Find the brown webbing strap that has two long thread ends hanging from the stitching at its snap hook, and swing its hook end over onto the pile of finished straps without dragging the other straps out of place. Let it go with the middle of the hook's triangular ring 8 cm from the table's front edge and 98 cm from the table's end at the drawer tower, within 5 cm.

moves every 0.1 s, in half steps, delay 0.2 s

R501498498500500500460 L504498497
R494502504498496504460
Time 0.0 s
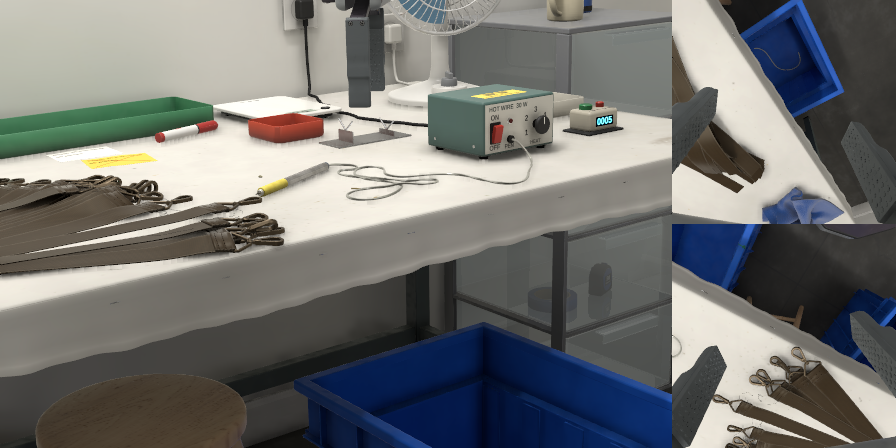C515 R505547553500600500483500401104e536433584 L402522480500600500483500401104e462487441

R479510514496492512460
R462516526494486521460
R451522535493482528466
R443526541492478529500
R438528542494476530500
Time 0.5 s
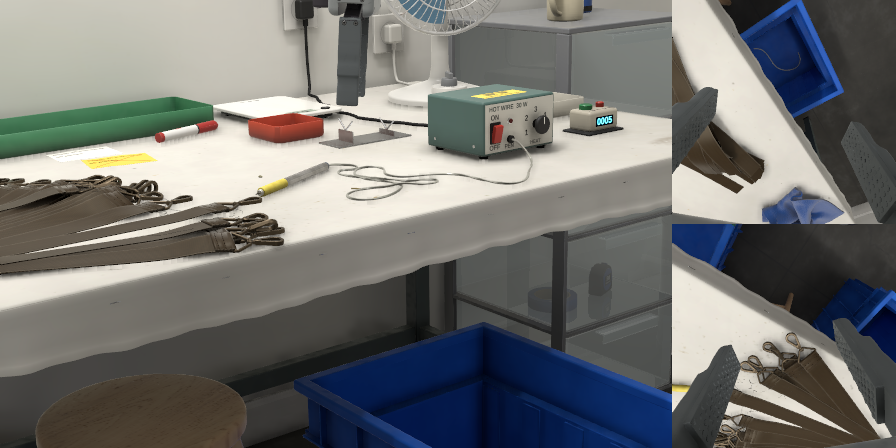C515 R498550558487599495493494400067e549442587 L402522480500600500483500401104e462487441

R431530548496474529500
R425534558502472528500e535610498
R425538567505470521500e528664485
R429542569510470512500e484672474
R431544561513470500500e433644468
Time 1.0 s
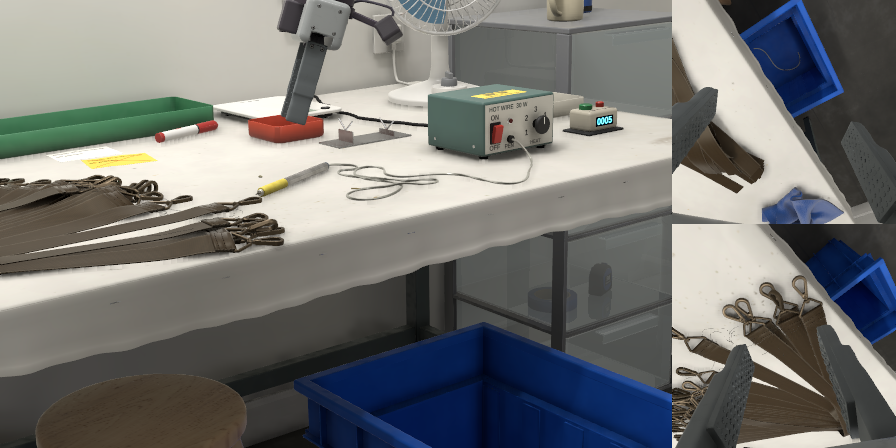C515 R479560573467593487519493402051e559466587 L402522480500600500483500401104e462487441

R435544557516472490500e395600469
R440544552518472482500e373558471
R450546549518474478500e363524473
R463546546520476474500e362506468
R472544542518478473500
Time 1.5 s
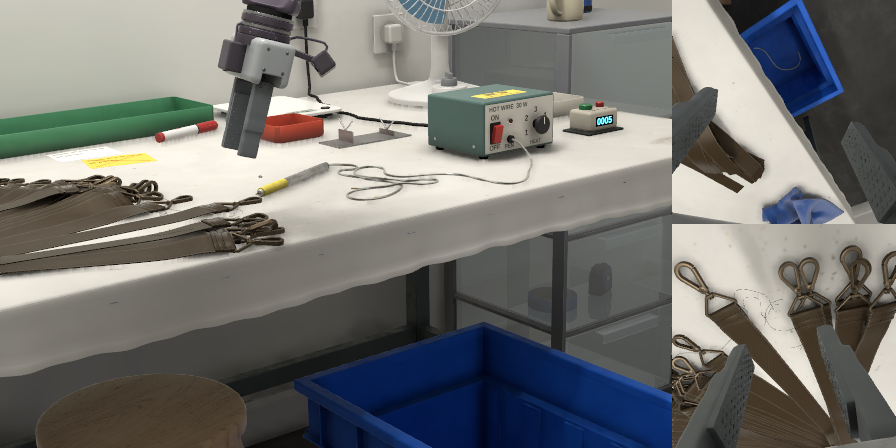C515 R462573588478597490545501410051e534489579 L401522480500600500483500401104e462487440

R479540532515482474500
R486534524513486480500 L504498497
R493520519510490485500
R502506510
hold
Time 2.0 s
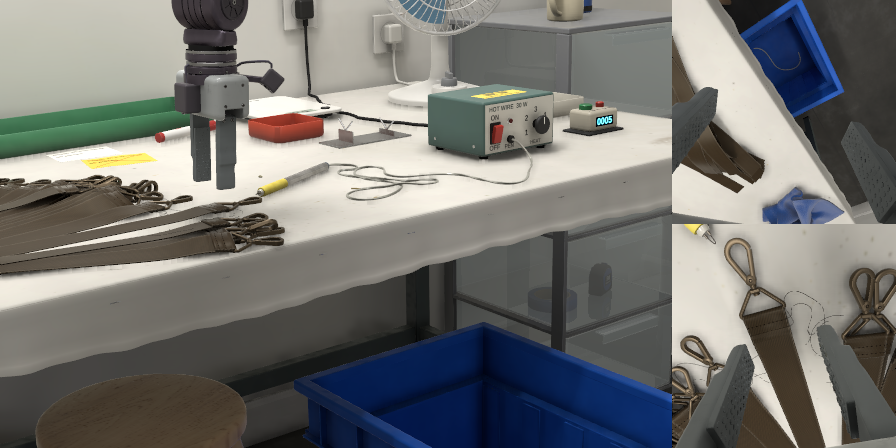C515 R456583597499600498559499419051e503488567 L402522480500600500483500401104e462487441

hold
R506496496503500499500
hold
R504496493
R505500494
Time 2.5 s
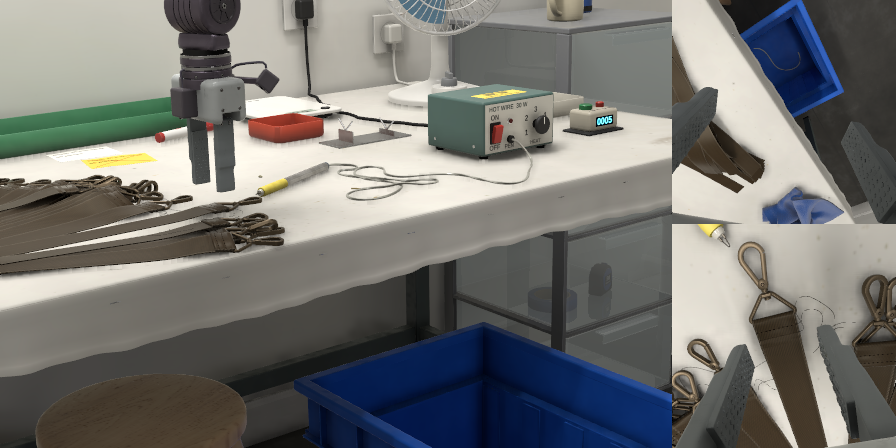C515 R456583598500600500559500419051e501487566 L402522480500600500483500401104e462487441

R506504496
R504506497
R504504497
R503506495502500501500e465498471
R502504496e466498469
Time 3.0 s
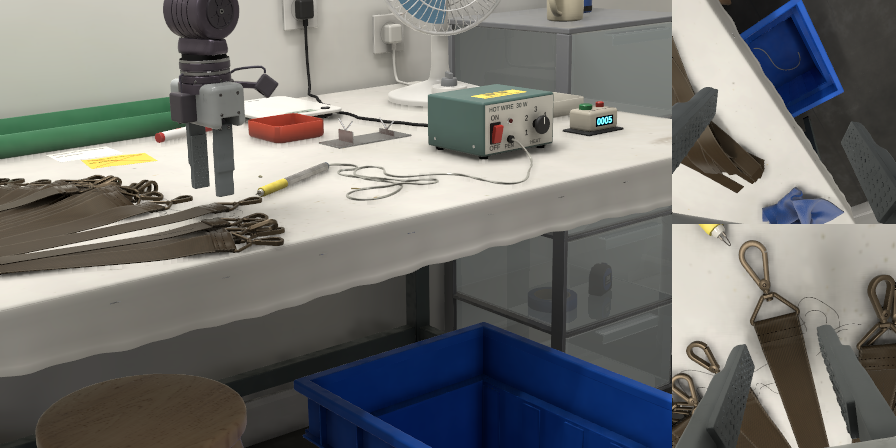C515 R456585598500600500559500419051e496487563 L402522480500600500483500401104e462487441

R504502497e478502477 Le496492503
R506502496
R509506496
R509506496e494512486 Le501488503
R505504494e490506479
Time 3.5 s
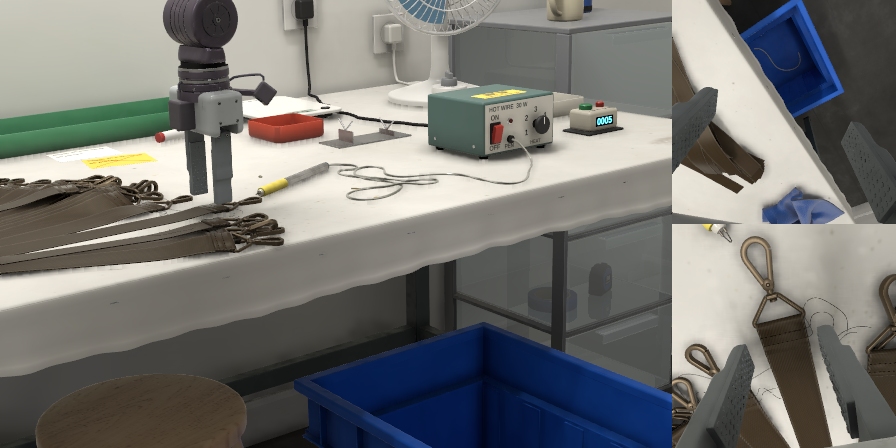C515 R455588599500600501559501419051e492488560 L402522480500600500483500401104e462488441

R512508486497498496500
R521520481
R517512489
R509504496
R507502495
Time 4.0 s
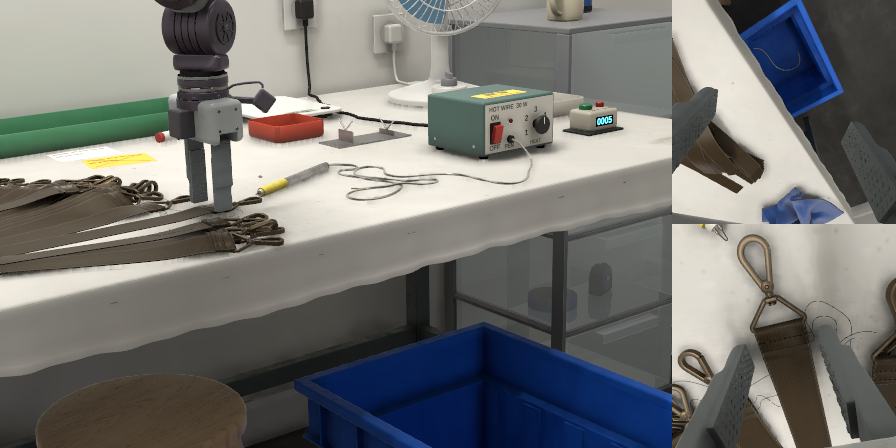C515 R455590599501600500559500420051e491489556 L401522480500600500483500401104e462486440

R507504495
R505504494
R506494492
hold
L503498499
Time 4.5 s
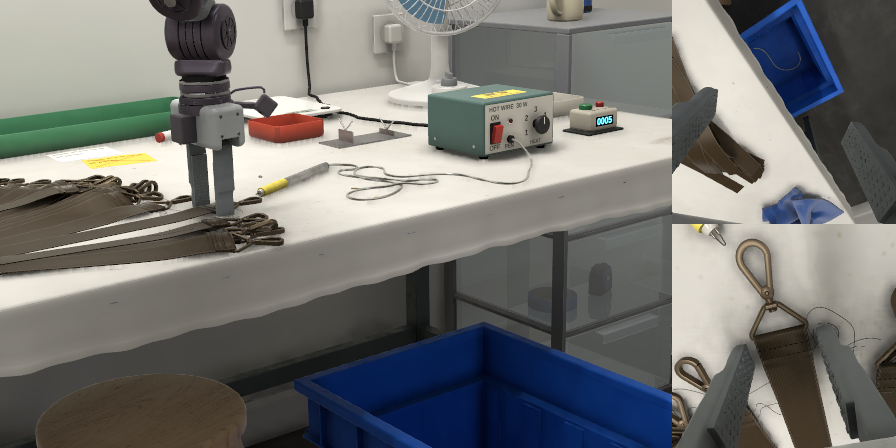C515 R455591599500600500559500420051e491490556 L402522480500600500483500401104e462486441

hold
hold
hold
R505498496
hold
R505498494
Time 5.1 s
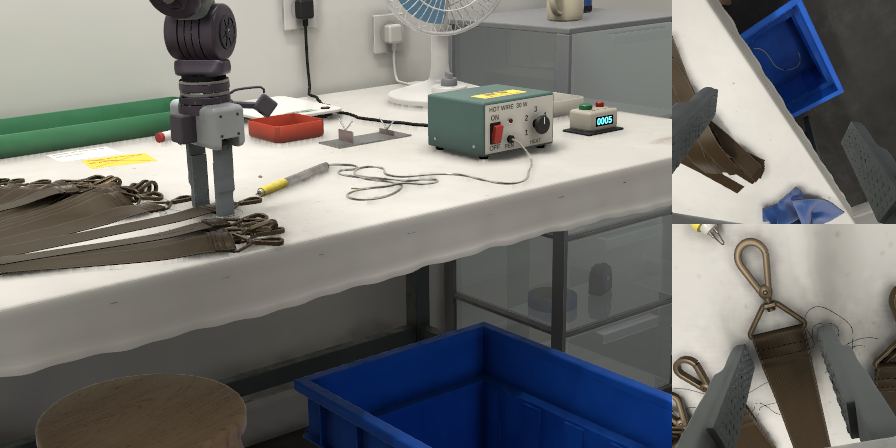C515 R455591599501600500559500420051e491490556 L402522480500600500483500401104e462486441

hold
hold
hold
R505500494500500500490
R505500494500500500490
R505498494502500501476
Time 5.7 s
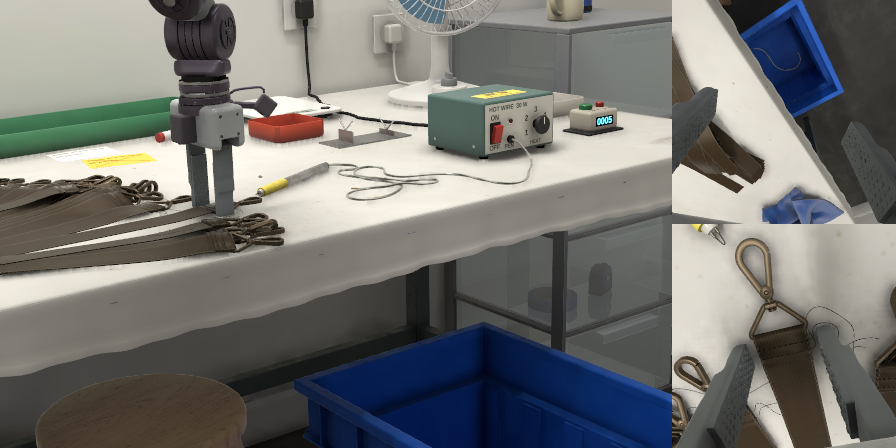C515 R455592599500600500559500420051e491490556 L402522480500600500483500401104e462486441

hold
R507496495
R508496493500500500500
hold
hold
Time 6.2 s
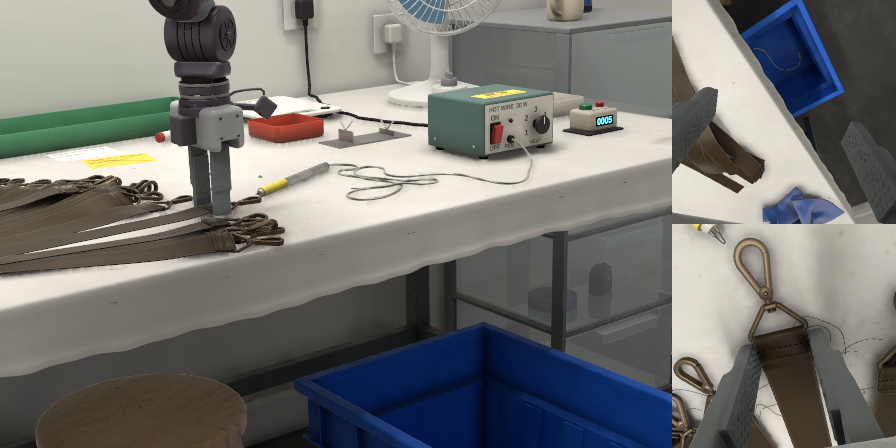C515 R455592599500600501559501419039e491490556 L402522480500600500483500401104e462486441

hold
hold
R505486491e503488511
R502472487e512472529
R495446484500502500500e526452549
R491426478e533442555
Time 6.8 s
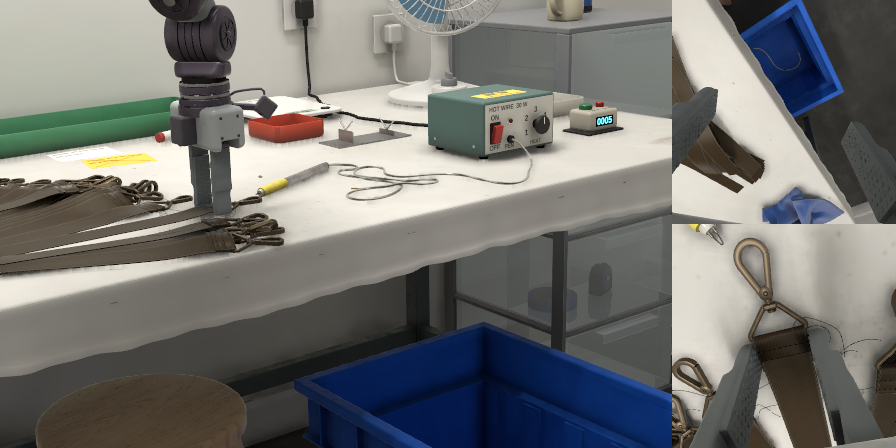C515 R455591599500600501559500419038e493487559 L402522480500600500483500401104e462486441

R489418474500504500500
R487422469500508500500
R485428459498512499500
R488438449498516499500
R494458436498520499500
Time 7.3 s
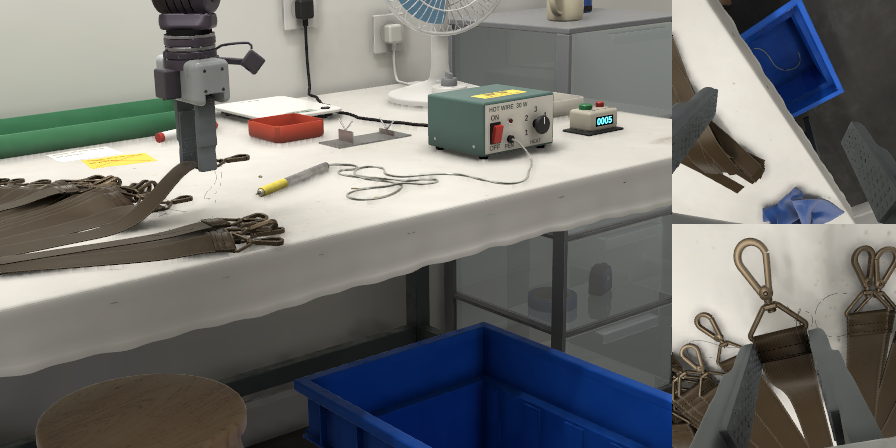C515 R451573594500600501555501417038e501474571 L402522480500600500483500401104e462486440

R506482427498524499500
R515506422498524499500
R519526427500522500500
R517546439499516502500
R516560455499512502500
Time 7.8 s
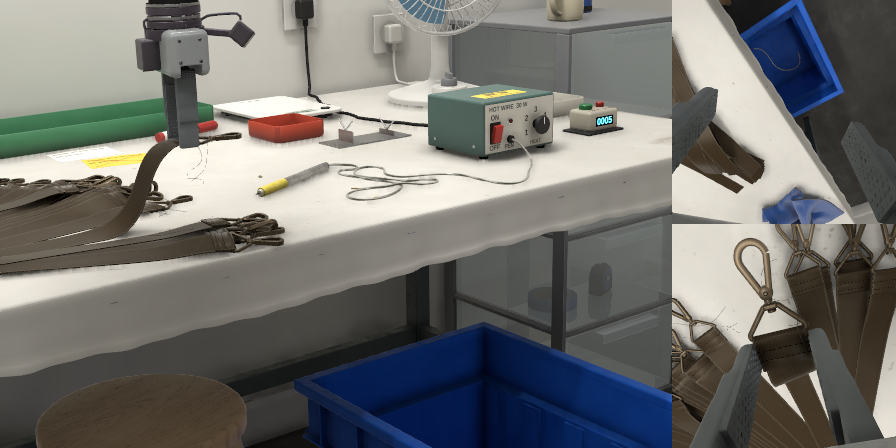C515 R451568577501600501538501407038e506474574 L402522480500600500483500401104e462486441

R515568470498508499500
R514568482500504500500
R512556490
R509534496
R505516498
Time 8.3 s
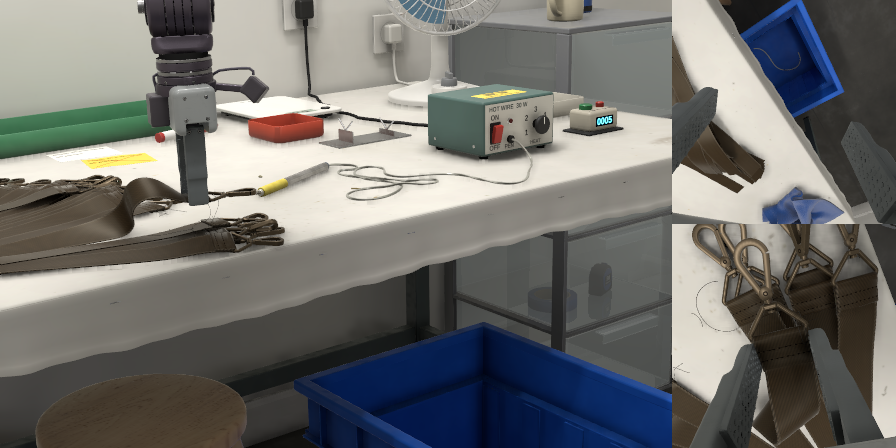C515 R454585569501600500530500405038e506484571 L402522480500600500483500401104e462486441

R501508498
R502502496
R502498496
hold
hold
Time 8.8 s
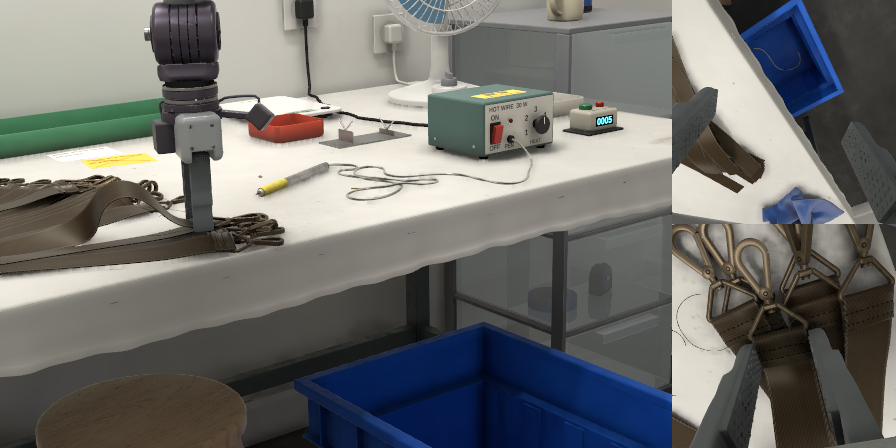C515 R455589568500600501530501405038e506485571 L402522480500600500483500401104e462486441

hold
hold
R505494496
hold
hold
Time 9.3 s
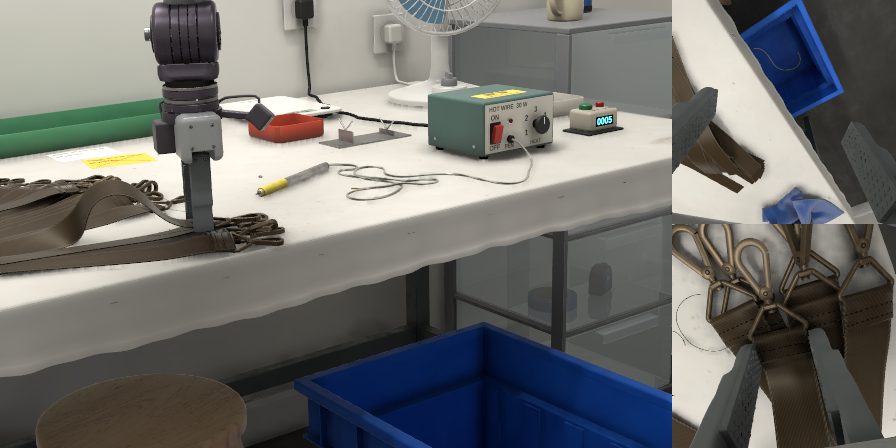C515 R455589568500600501530501405038e507485571 L402522480500600500483500401104e462486441

hold
R501498498500502500516
R502496496
R502496496500500500500
hold
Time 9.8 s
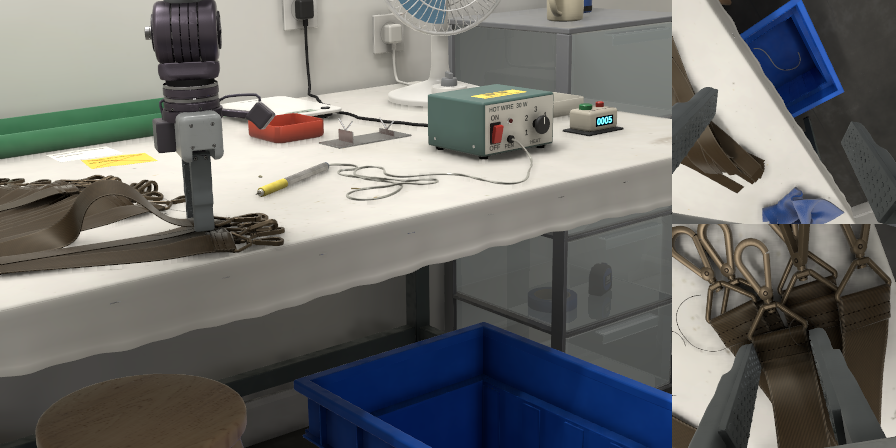C515 R455588568500600500529500404045e507485571 L402522480500600500483500401104e462486441

hold
hold
hold
R503496499
R504490497
R504480497
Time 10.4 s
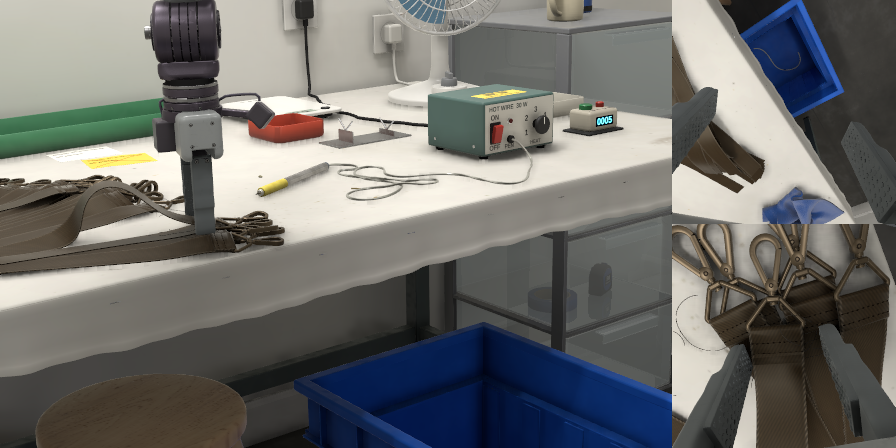C515 R455588568500600500530500405055e507485571 L402522480500600500483500401104e462486441

R502462496
R503438495
R506420492
R509412491e506452519
R509418487e499446515
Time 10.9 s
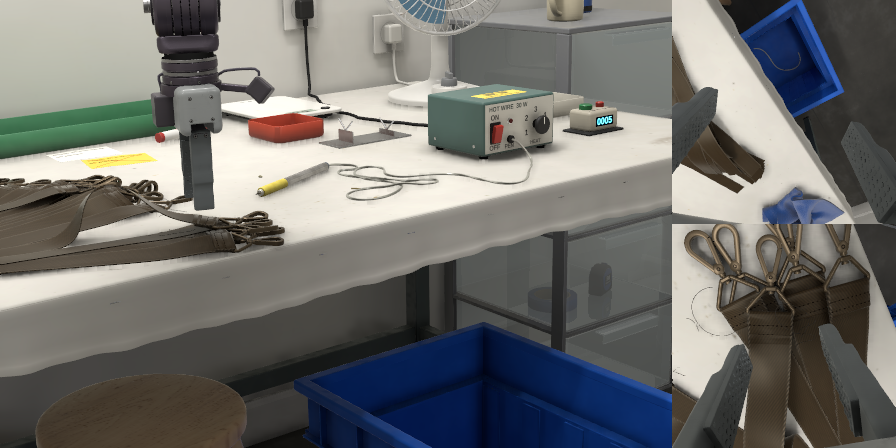C515 R456576567500600501530501405055e509479574 L402522480500600500483500401104e462486441

R509434487e499452511
R510456489e497468505
R506478492
hold
hold
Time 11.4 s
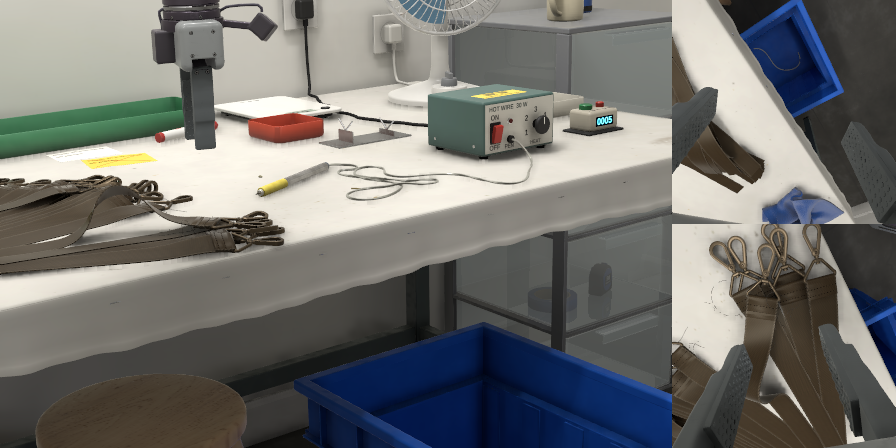C515 R457562565500600501530501405054e511469578 L402522480500600500483500401104e462486441

hold
hold
hold
hold
hold
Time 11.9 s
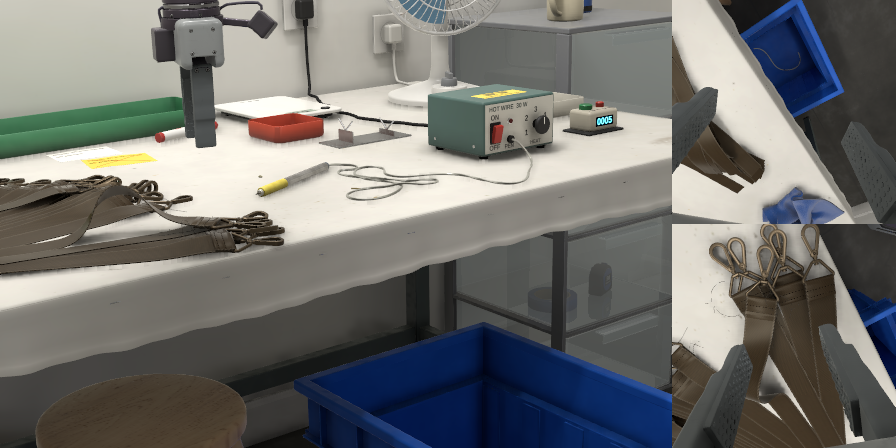C515 R457562565500600500530500405055e511469578 L402522480500600500483500401104e462486441

hold
hold
hold
R503496499
